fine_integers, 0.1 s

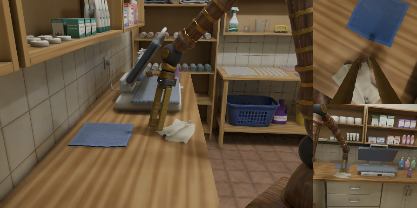R 604 300 937, 4 24 -97, 98 -19 0, 30. Camera -241 1030 1415, 72 -62 -32, -65 -76 0
60385,29955,93743,-22879,-18951,-2795,3042

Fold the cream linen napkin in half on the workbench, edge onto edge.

60278,29928,92438,-22896,-18940,-2812,3042
